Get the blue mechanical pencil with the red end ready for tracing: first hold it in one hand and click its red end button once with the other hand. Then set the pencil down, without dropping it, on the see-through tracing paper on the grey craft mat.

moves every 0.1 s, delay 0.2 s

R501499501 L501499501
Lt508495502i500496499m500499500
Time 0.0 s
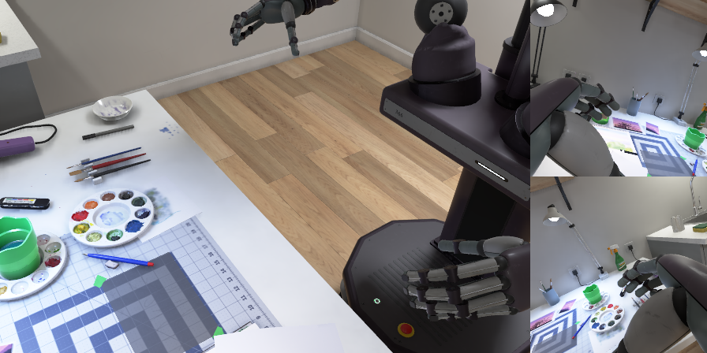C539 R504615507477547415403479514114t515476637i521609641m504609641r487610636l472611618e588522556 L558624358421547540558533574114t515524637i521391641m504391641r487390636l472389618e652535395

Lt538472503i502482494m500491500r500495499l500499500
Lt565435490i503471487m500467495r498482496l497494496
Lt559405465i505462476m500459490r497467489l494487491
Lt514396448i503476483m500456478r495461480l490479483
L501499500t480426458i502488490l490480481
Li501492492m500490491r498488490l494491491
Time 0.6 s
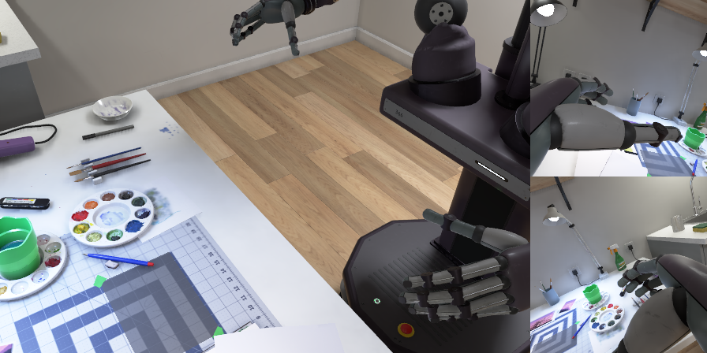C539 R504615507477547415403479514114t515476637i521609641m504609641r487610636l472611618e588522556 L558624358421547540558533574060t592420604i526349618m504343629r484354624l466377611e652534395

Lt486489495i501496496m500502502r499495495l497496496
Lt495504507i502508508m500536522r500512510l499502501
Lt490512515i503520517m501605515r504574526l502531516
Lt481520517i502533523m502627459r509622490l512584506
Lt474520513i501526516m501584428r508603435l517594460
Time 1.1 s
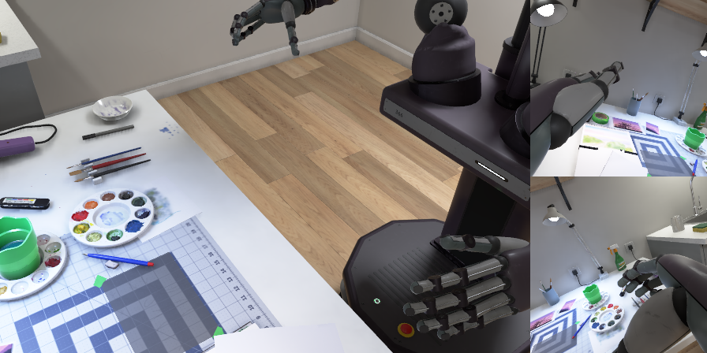C539 R504615507477547415403479514114t515476637i521609641m504609641r487610636l472611618e588522556 L558624358421547540558533574018t563388590i528349619m504360638r482353623l460373606e652535395

Lt482512505r505544426l514556437
Lt490506502i500507503m500501481l505511453
Lt498503500m500500492l502498484
Lm500499494r500500498l501499495
Rm500498500 Lr500500499
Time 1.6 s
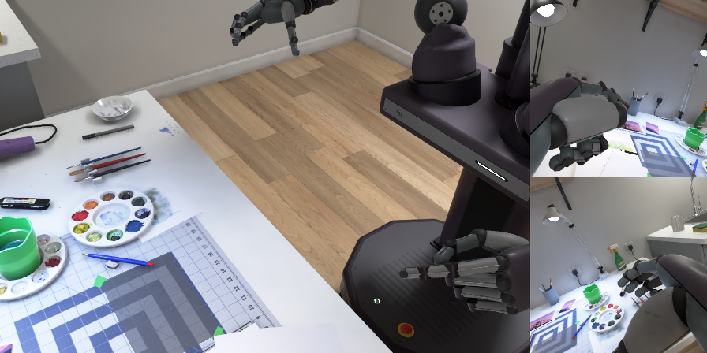C539 R504615507477547415403479514114t515476637i521609641m504609641r487610636l472611618e588522556 L558624358421547540558533574000t534410606i529382640m505470571r491471562l478470558e652534395

Ri498500500m500476498r500488501l500497502
Ri496500500m501444479r501451491l498472508
Ri495500500m502436453r502430464l501433494
Ri496500500m502459448r503444438l505427459
Rm502485466r502475453l506460441
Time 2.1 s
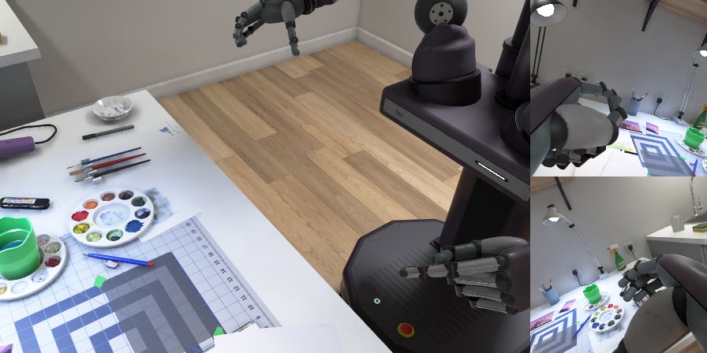C539 R504615507477547415403479514089t515475637i517609641m505550616r489556622l471573625e588522556 L558624358421547540558533574000t535411606i529382640m505469567r491471561l479470556e652535395

Rr502495480l504491459
Rm500499495r501500492l502502483
Rr500501494l501501494
R501502500 L501502501
R501508500e499508500 L501507501e500508500
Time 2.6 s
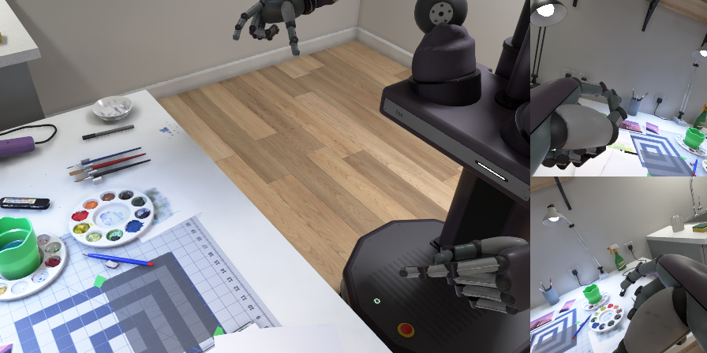C539 R504615507477547415403479514082t515475637i515609641m506536580r491532571l478532564e588522556 L558624358421547540558533574000t535411606i529382640m505469567r491471561l479470556e652535395

R501516500e500517500 L501516501e500517500
R501525500e499525500 L501525500e499525499
R501531500e494529502 L500531500e497530497
R501531501e494529502 L500531500e498530497
R500530501e495528501 L500530501e498529498
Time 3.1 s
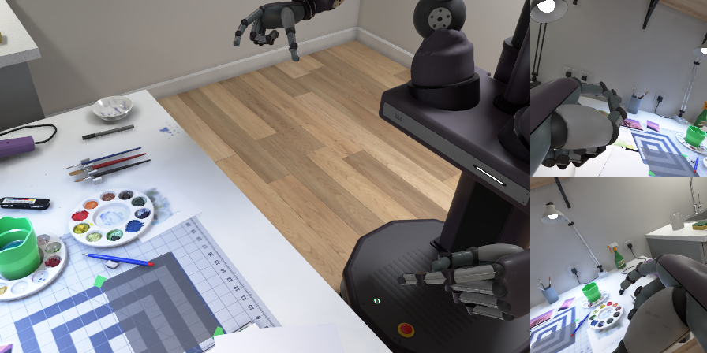C539 R504623507477547415403479514082t515475637i515609641m506535580r491532570l478532563e587529556 L559631358421547540558533574000t535411606i529382640m505469567r491471561l479470556e651541395

R500526501e500527500 L501526501e500527500
R501526500e501527500 L502526501e500527501
R501526500e501527500 L501525500e501527501
R501526500e501527500 L501526500e501527500
R501524501e503526499 L501523500e502526501
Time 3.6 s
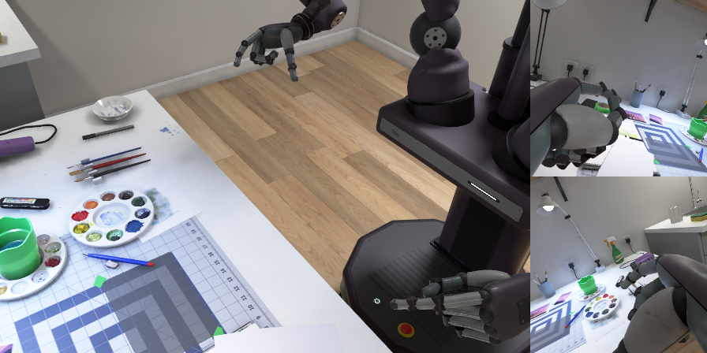C539 R504633507477547415403479514082t515475637i515609641m506535580r491532570l478532563e586540557 L558642358421547540558533574000t535411606i529382640m505469567r491471561l479470556e651553394

R501518501e508523498 L501518501e503522504
Re507515498
hold
hold
hold
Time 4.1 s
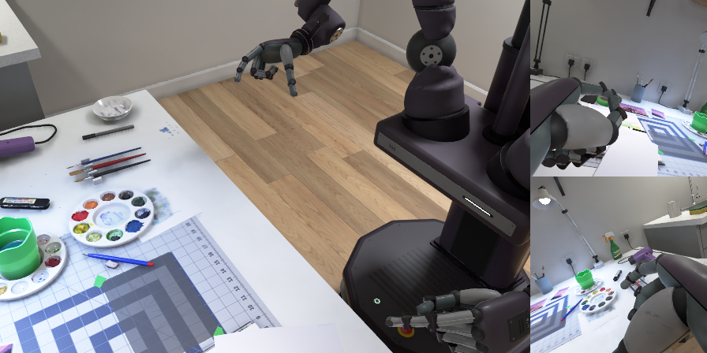C539 R504641507477547415403479514082t515475637i515609641m506535580r491532570l478532563e588548556 L558650358421547540558533574000t535411606i529382640m505469567r491471561l479470556e652561396

R498501497501499501500t500506502i500493500
R494501493503497502500t500511502i500488500
R486502486506495504500i500488500
R479502480509492506500t500513500i500488500
R472503472512490508500t500513500i500488500
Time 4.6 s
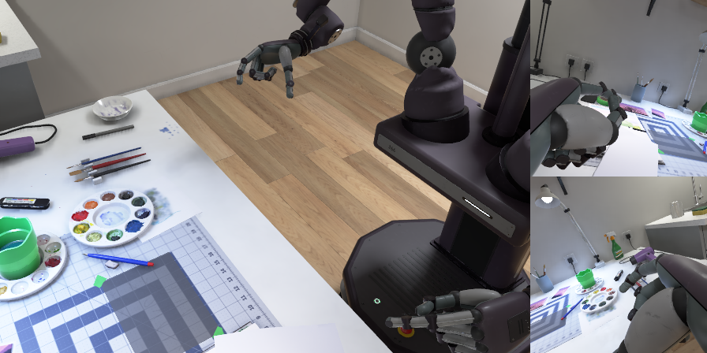C539 R501642505479550416404476510064t515487639i515596641m506535580r491532570l478532563e586549556 L558650358421547540558533574000t535411606i529382640m505469567r491471561l479470556e652561395

R467503467514488509500t500512497i500488495
R465503463515487510500t500511490i500488488
R464504463516486510500t500510485i500487483
R464504462516486511500t500509486i500489488
R464504462516486511500t500513492i500489495
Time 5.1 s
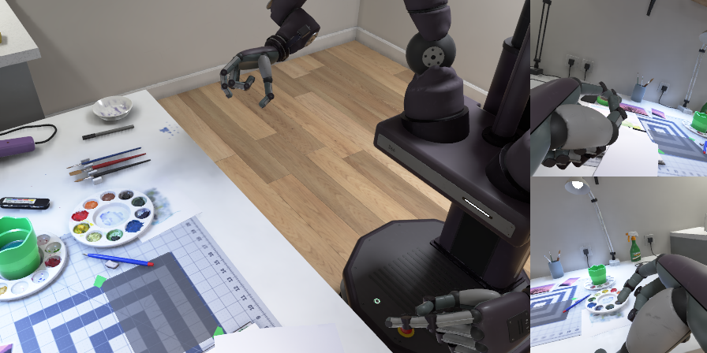C539 R488645491487564424408464486032t515508627i515573625m506535580r491532570l478532563e574552556 L558650358421547540558533574000t535411606i529382640m505469567r491471561l479470556e652561395

R464503462516487511500t500512497i501488500
R464503462516487511500t501511499i501495500
R464504462516487510500t501507500i501495500
R464504462516487510500t500500499i501495497m500500499r500500499l500500499
R464504462516487511500t499496500i500498500m500499500r500499500
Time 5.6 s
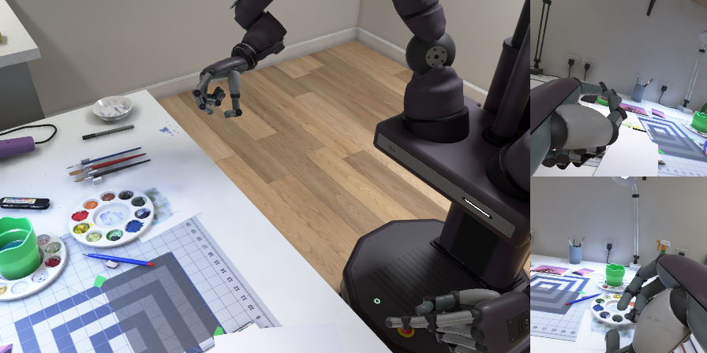C539 R473648476490578438419457459009t516524622i516561623m506535580r491532570l478532563e560558552 L558650358421547540558533574000t535411606i529382640m505469567r491471561l479470556e652561396

R464503461516487511500t500501500m500500501r500499500
R465504461516487511500t500504499i500496499m501500500r500500499
R465504461516487511500t501513497i502487494m500500497r500501497l500500497
R465504461516486511500t500501500i500501500m500500501r500501500l500500501
R465504462516486511500
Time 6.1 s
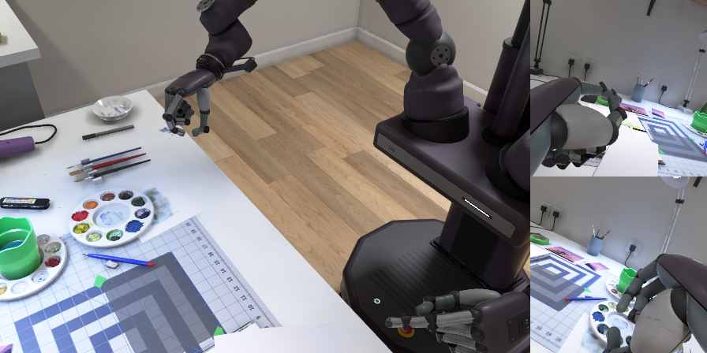C539 R459650462489588453434458438002t516527620i517554620m507535578r491532569l478532561e547564540 L558650358421547540558533574000t535411606i529382640m505469567r491471561l479470556e652561396

R465505462516486511500t500495502r500500502
R466505462516487511500
R466506461516487511500
R466507461516487511500
R466512461516487511500
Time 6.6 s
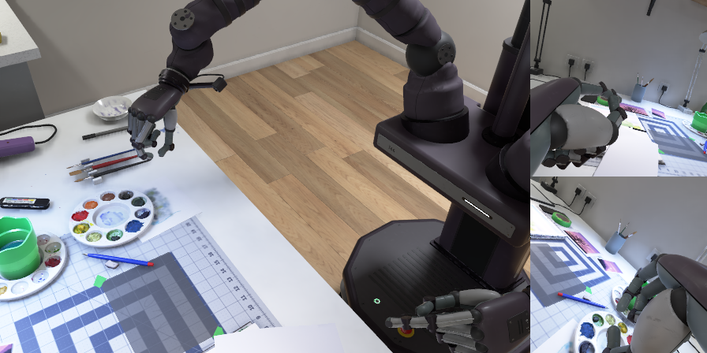C539 R444653447483594471455466417008t516525622i516560622m507535580r491532570l478532563e538573520 L558650358421547540558533574000t535411606i529382640m505469567r491471561l479470556e652561396

R467517462516487511500
R469522465515487510500
R473523470513489509500
R480519477509492507500
R487513485506494505500
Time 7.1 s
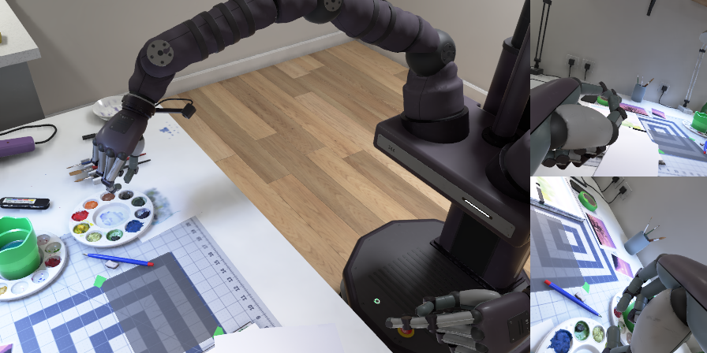C539 R430660432474596488475481405008t516525622i516560622m507535580r491532570l478532563e530593499 L558650358421547540558533574000t535411606i529382640m505469567r491471561l479470556e652560396

R493507492
hold
R499501500500500501500
hold
hold
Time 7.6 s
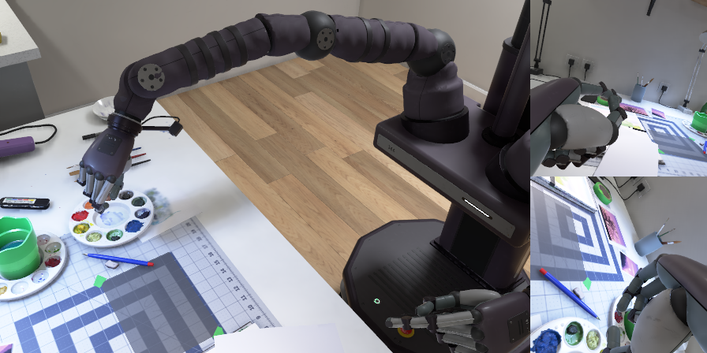C539 R426664428470595492481486403008t516525622i516560622m507535580r491532570l478532563e528604493 L558650358421547540558533574000t535411606i529382640m505469567r491471561l479470556e652560396

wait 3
R502498502
hold
hold
R501498501
R501499501
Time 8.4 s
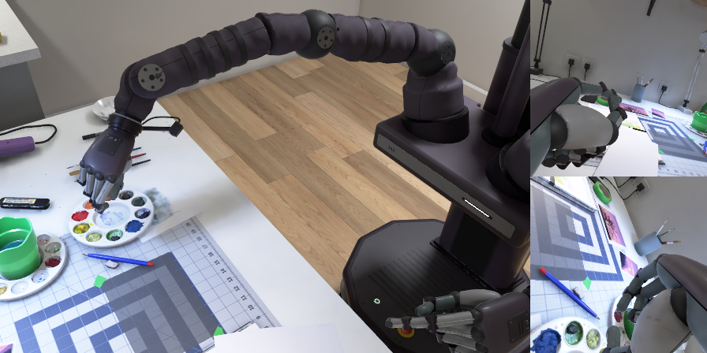C539 R426664429470595492481486403008t516525622i516560622m507535580r491532570l478532563e528603493 L558650358421547540558533574000t535411606i529382640m505469567r491471561l479470556e652560396

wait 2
R502502499
R504506495
R509513489
R513520483
R516527478
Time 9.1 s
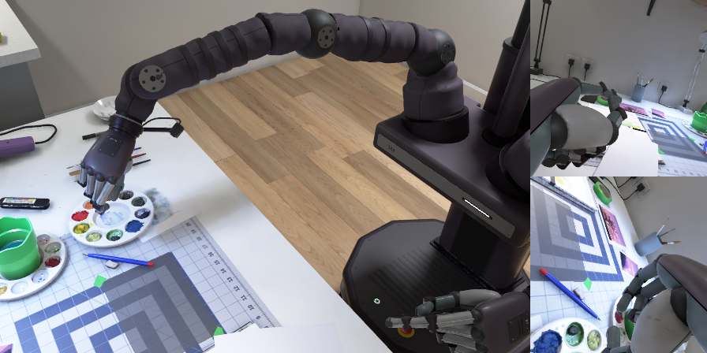C539 R428666426470595492481486403008t516525622i516560622m507535580r491532570l478532563e529603493 L558650358421547540558533574000t535411606i529382640m505469567r491471561l479470556e652560396

R518532474
R519534472
R519534473
R516530477
R513524482500501501500
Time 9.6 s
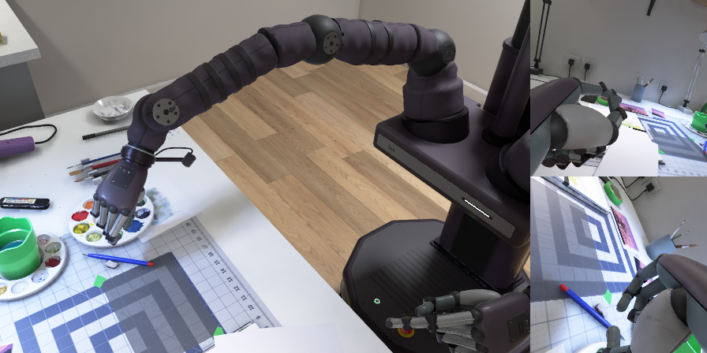C539 R435680416470595492481486403008t516525622i516560622m507535580r491532570l478532563e531605488 L558650358421547540558533574000t535411606i529382640m505469567r491471561l479470556e652560396

R508519489
R505515495
R502512499
R501511500
R501508501
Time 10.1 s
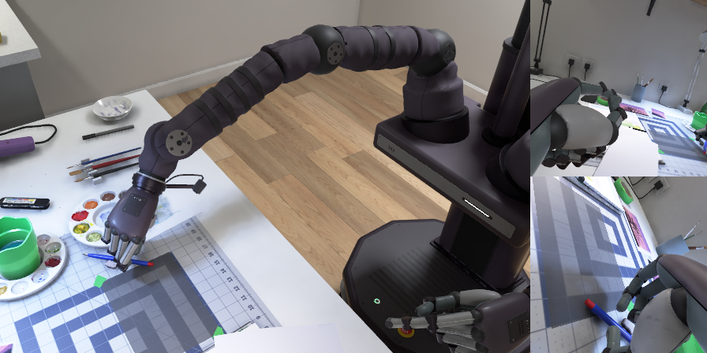C539 R437687412470595492480486403008t516525622i516560622m507535580r491532570l478532563e531608485 L558650358421547540558533574000t535411606i529382640m505469567r491471561l479470556e652560396

R501505501
hold
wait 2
Rt501504501i500496501
hold
Ri500495500
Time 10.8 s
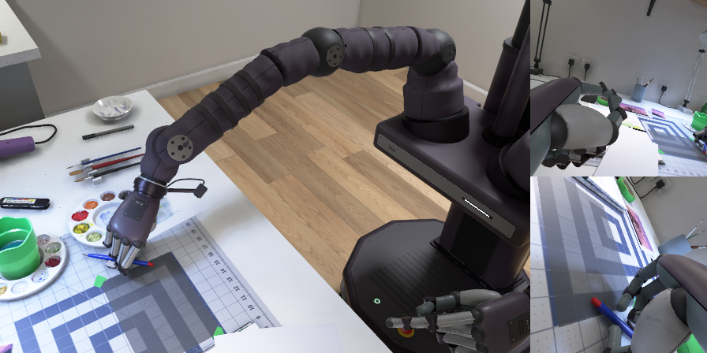C539 R438688412469595493480486403007t516525621i516559623m507535580r491532570l478532563e531609484 L559650358421547540558533574000t535411606i529382640m505469567r491471561l479470556e652561396

Ri501494500
Ri501494500
Rt501501501i501494500
Rt501497500i501494499
Rt501500500i500498498m500500499
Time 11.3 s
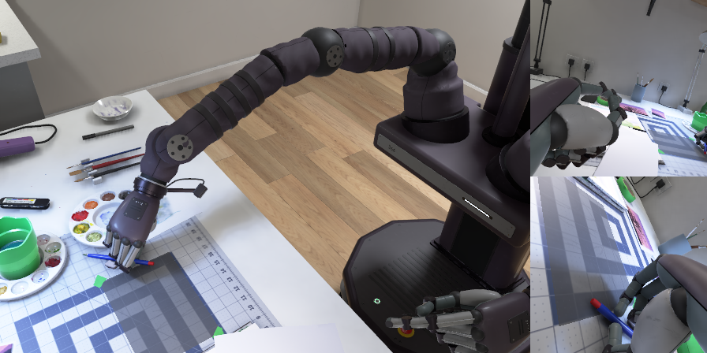C539 R437688412469595493480486403000t516528621i517550624m507535580r491532570l478532563e531609484 L559650358421547540558533574000t535411606i529382640m505469567r491471561l479470556e652561396

Rt501505500i500496497m500500498r500500498l500500498
R501503501t502510498i501493495m500500496r500500496l500500497
Rt502511497i502489494m500500496l500500497
Rm500500496r500500496l500500497
Rt502511496i503487493m500500496r500501496l500501497
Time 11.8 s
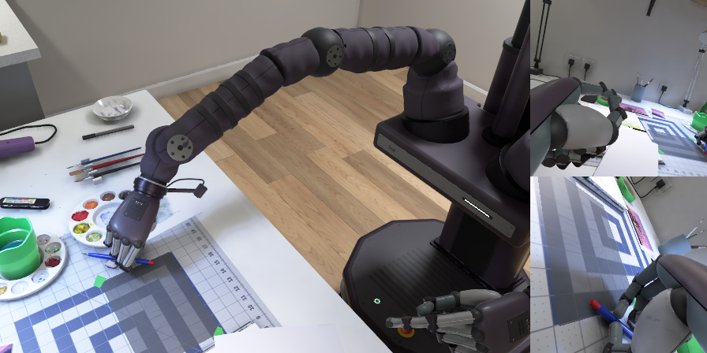C539 R437689412469595493480486403000t516530621i517549623m507535576r491532567l478532560e531609484 L559650358421547540558533574000t535411606i529382640m505469567r491471561l479470556e652561396

Rm500500496l500501497
Ri503487492m500500496r500501497l500501497
Rm500500496r500501497l500501497
hold
Rm500501497r500501497l500501497
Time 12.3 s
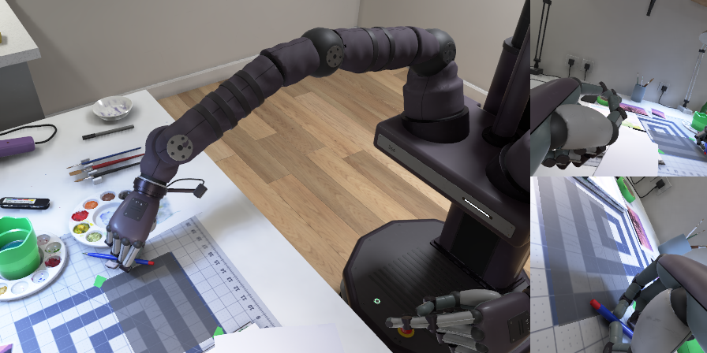C539 R437688412469595492480486403000t516530621i517549624m507535570r491534561l478534555e531609484 L559650358421547540558533574000t535411606i529382640m505469567r491471561l479470556e652561396

hold
R501502500 L498500501501500500500
R501501500m500502498r500502499l499501499 L494500503502500500500
R501497500 L487500506506501500500
R501493501 L480500510509502500500
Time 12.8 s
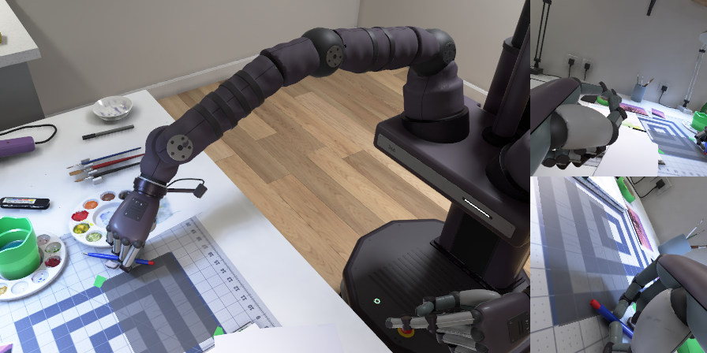C539 R437688412469595493480486403000t516530621i517549624m507537566r491536558l477535552e531610484 L558650358421546541558533575000t535411606i529382640m505469567r491471561l479470556e651561395

R502487500 L471501514513502500500
R503481500499501500500t501508497i502490494 L465502517516503499500
R507478497498503499500t500505498i501494496 L460502519518503499500
R512477495496505498500 L458503519520503499500
R519475490495508497500 L456502520520503500500
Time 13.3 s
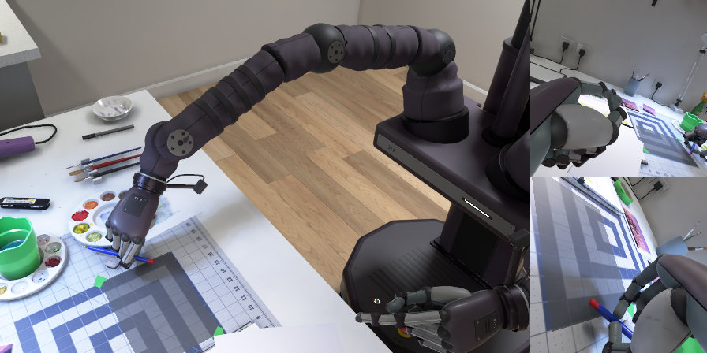C539 R439683411470595492478485404000t516530622i517549624m507538565r491537557l477535552e532606485 L544651365424537553561516577000t535411606i529382640m505469567r491471561l479470556e646563393

R525473488493511497500 L456502520520503499500
R532470482491514496500 L456502521520503499500
R536468480490517496500i501493495 L456502520520503499500
R540466478489518495500t500507497i502491495 L455503522520503500500
R541465478489519495500t500508496i502490494 L453503524520503500500
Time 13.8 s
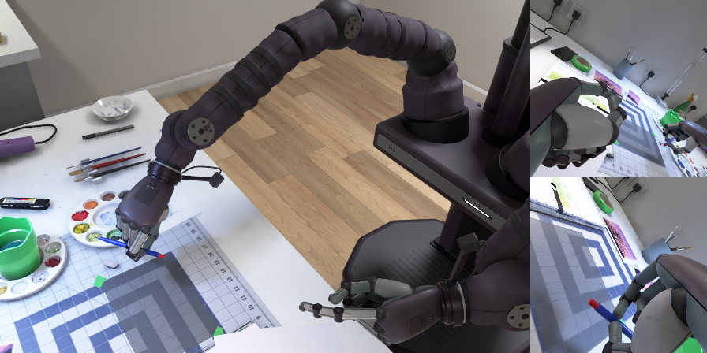C539 R450672404473595486461475411000t516530622i517549623m507538565r491537557l477535552e540591484 L526651373427520565565493576000t535411606i529382640m505469567r491471561l479470556e636569389

R540466479489518495500t500509496i502489494 L451503528519502499500
R538468480489517495500t501510495i503488492 L450503531517502499500
R533473483491515496500t501511495 L454502531514502499500
R527477486493512497500 L460501529511501500500
R520483490495509498500 L472500521507501500500
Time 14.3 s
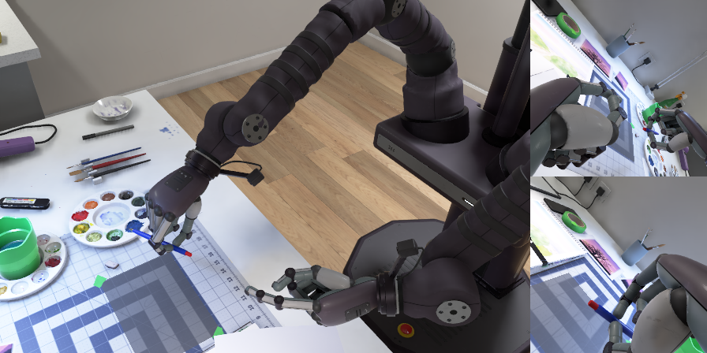C539 R466659395475594477439467428000t516530622i517549624m507538565r491537557l477535552e559577476 L506652385430503571568474569000t535411606i529382640m505469567r491471561l479470556e624577387

R513488493497506499500t501510496i503488493 L482500515504500500500
R508493497498504499500t501506497i502492495 L491499508
Rt500504498i500494496
hold
hold
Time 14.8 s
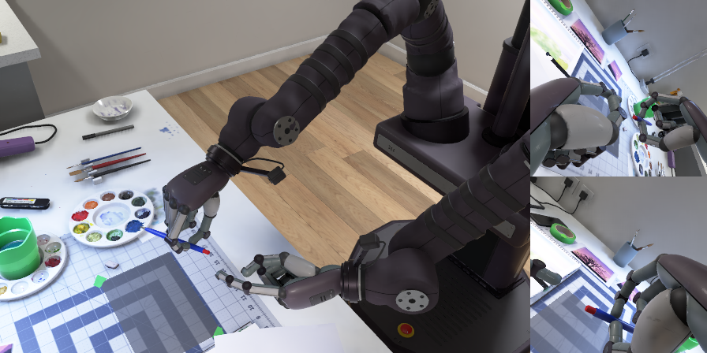C539 R470655392475594475433465434000t516531621i519549624m507538565r491537557l477535552e568575471 L500652390430500571568471567000t535411606i529382640m505469567r491471561l479470556e619580388

hold
R500499501
hold
L501499502
L501498502
